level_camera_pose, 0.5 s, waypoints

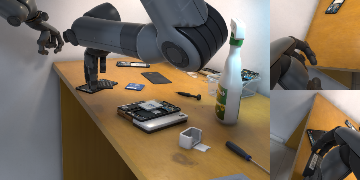R -112 311 960, 0 100 0, -20 0 98, 55, tips 17 11 124, 27 83 125, 6 83 125, -14 43 56. L -302 302 1257, 0 100 0, -46 0 -89, 14, tips 17 -25 108, 26 -68 109, 6 -44 75, -13 -41 67. Base. Camera 377, 1 32 95, 100 -4 0
R472578490500600500480500598055t500500500i500500500m500500500r500500500 L424576564500600500454500411014t500500500i500500500m500500500r500500500 B500500500

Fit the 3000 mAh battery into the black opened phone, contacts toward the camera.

R471578492500600501480500598040t501514499i499493500m500493499 L424576565500600500454500411014t499501500i500500499r500500499
